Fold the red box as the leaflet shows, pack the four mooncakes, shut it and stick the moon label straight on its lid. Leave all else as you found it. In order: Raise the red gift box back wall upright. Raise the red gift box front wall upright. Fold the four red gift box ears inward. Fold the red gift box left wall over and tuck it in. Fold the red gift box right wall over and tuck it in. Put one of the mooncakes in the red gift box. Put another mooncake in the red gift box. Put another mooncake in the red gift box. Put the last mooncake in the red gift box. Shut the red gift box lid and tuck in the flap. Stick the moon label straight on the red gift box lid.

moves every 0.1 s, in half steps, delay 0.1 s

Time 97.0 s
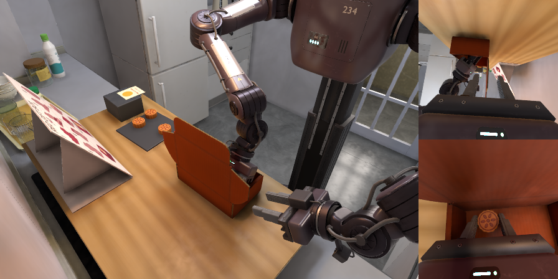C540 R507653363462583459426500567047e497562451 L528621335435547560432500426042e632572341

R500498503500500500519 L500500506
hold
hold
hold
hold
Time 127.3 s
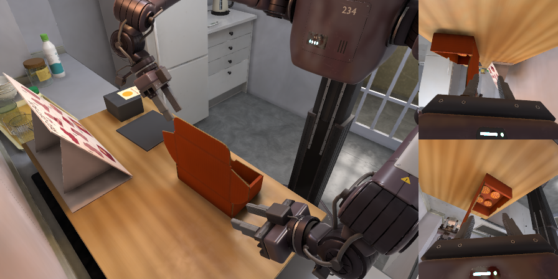C540 R475602395555576466529521593063e487535478 L516621327435547560432500426042e609564345

R489470475501548453500
R489470475501548453500
R492476480500538463500
R497488494500518483500
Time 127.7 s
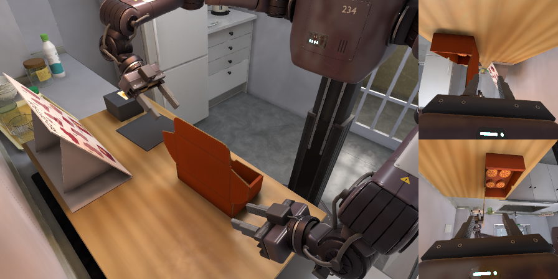C540 R471595388563556445564503577063e485545482 L516621327435547560432500426042e609564345

R503498500
hold
hold
hold
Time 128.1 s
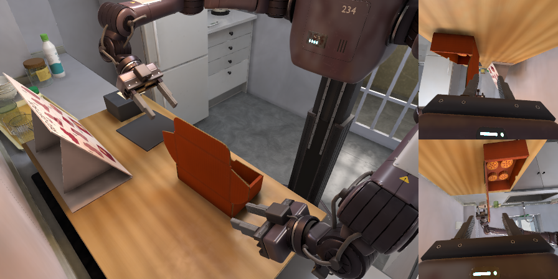C540 R470595388563553443568500574063e484546482 L516621327435547560432500426042e609564345

R506498503
R508498503 L506496508
R510498504
hold
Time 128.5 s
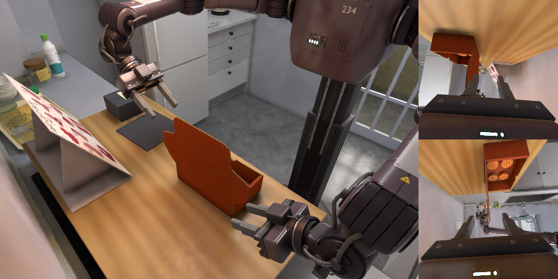C540 R471595388562553443568500574063e484546483 L516620327435547560432500426042e609564345

hold
L506498506
R507500499500500500477 L504498507
R521504487 L497498514
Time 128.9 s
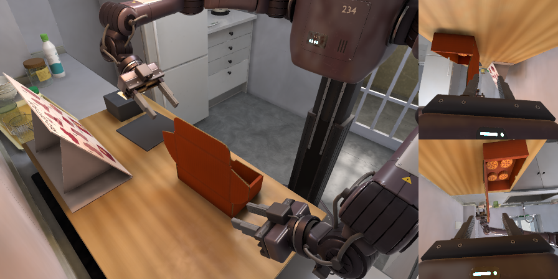C540 R471594388562553443568500574063e484546483 L516621327435547560432500426042e609564345

R540508472 L490498521
R548510463 L484498527
R548510463 L480498528
R545510463 L482498527
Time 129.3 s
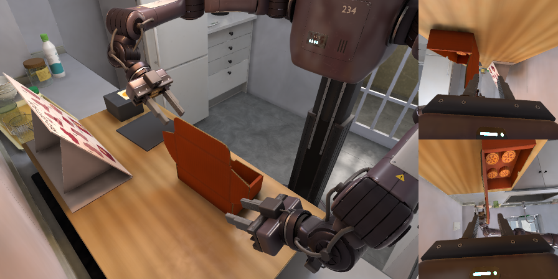C540 R479596381562553443567500574041e484550483 L513621331435547560432500426042e609565345

R541508467 L486498525
R528504480 L493498518
hold
hold
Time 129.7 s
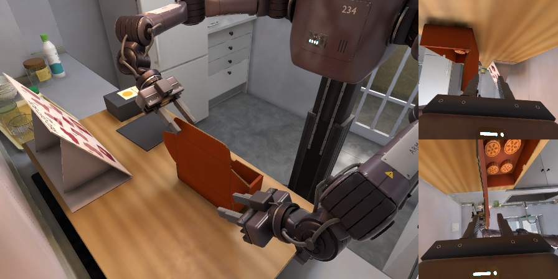C540 R485598375562553443568500574040e485554481 L509621334435547560432500426042e608566346

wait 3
R503500503
hold
hold
R503498503
hold
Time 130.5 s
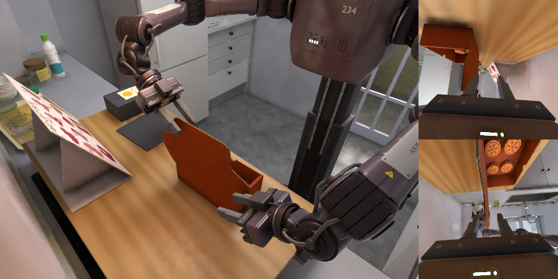C540 R485598375562553443568500574040e485554481 L509621334435547560432500426042e608566346

R504498501500500500460
hold
hold
hold
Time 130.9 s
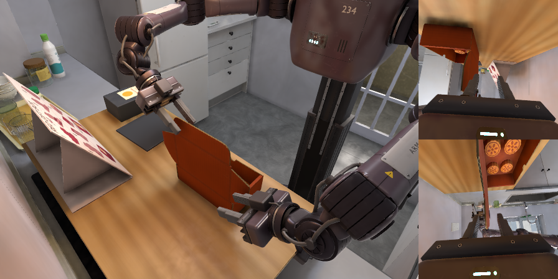C540 R485598375562553443568500574029e485554481 L509621334435547560432500426042e608566346

hold
hold
hold
hold
L506498508
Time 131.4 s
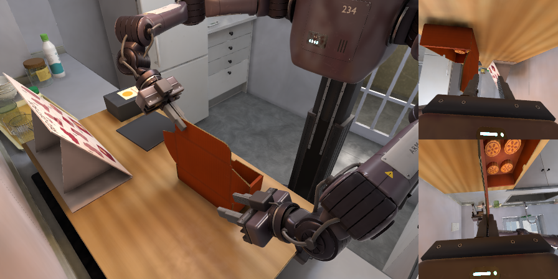C540 R485598375562553443568500574002e485554481 L509621334435547560432500426042e608566346

L517500523
L533500538
L541496544
L540496545
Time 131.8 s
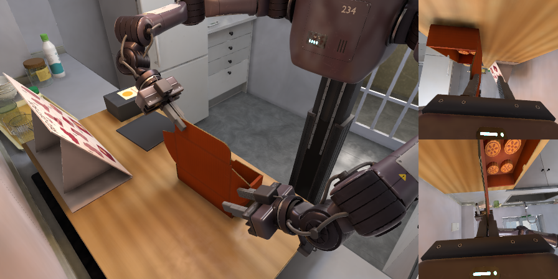C540 R485598375563553443567500574002e485554481 L513621339435547559433500426042e617571344

L524498552
L506498559
L483498559
L466500551
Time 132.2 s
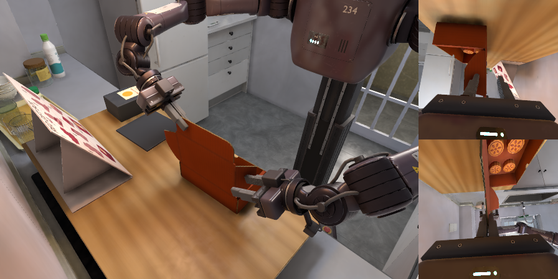C540 R486598376564553445566499575002e485553479 L517620349434547559433500426042e629578344

L458500540
L452498528
L467498516
hold
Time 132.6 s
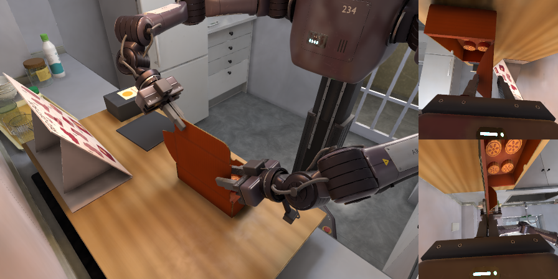C540 R485598375562553443568500574002e485554481 L508621356435547560432500426042e623580346

hold
hold
hold
R506500503494498506500 L501498501500498500460
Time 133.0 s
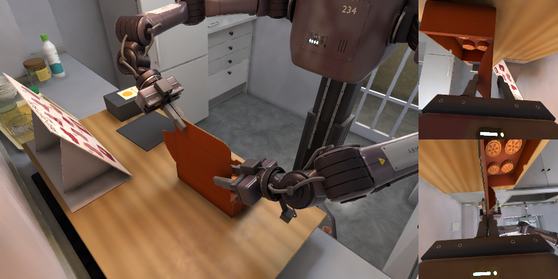C540 R485598375562553443568500574002e485554481 L507621356435547560432500426042e622580346

R507500504487498510500 L501498501500498500460
R508500508484500513500 L503498503500500500460
R510502510480500517500
R510504510473500524500 L501498501500500500461
